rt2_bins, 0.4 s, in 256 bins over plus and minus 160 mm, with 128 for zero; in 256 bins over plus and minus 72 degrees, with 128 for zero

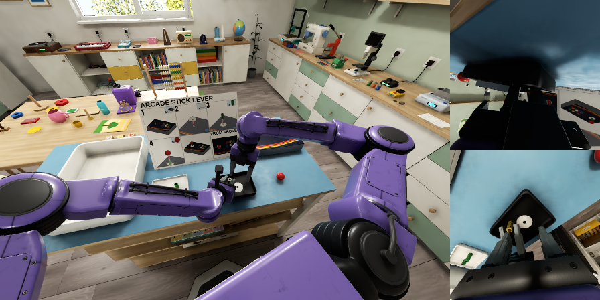R 393 -234 79, -18 21 -96, -77 -64 0, 57. L 414 -197 28, 52 -62 -59, 76 65 0, 25. Head -26 47. Camera 122 -35 575, 61 -30 -73, -44 -90 0

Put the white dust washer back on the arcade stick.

0 128 128 128 128 128 128 101 108 154 153 128 129 127 188 128 128
